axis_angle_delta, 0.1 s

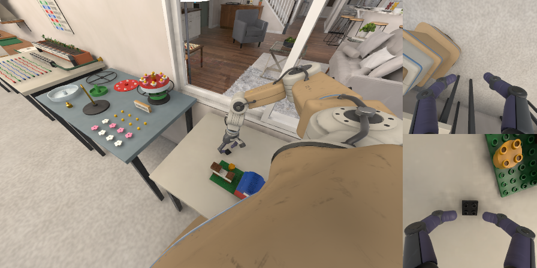R 302 -454 20, -1 0 -100, 19 98 0, 43, tips 0 -30 130, 0 29 131. L 277 342 133, 0 0 -100, 73 68 0, 51, tips 0 34 146, 0 -33 146. Base. Head -42 48. Camera 80 -53 638, 49 -45 -75, -67 -74 0

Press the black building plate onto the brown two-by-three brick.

right position: -0.1 0.0 -1.7; rotation: -0.46 -0.47 0.75 0.7; thumb: 0.0 0.0 0.0; index: 0.0 0.0 0.0
left position: 0.0 0.0 0.0; gripper: 5.2; thumb: 0.0 -0.1 -0.1; index: 0.0 0.0 0.0
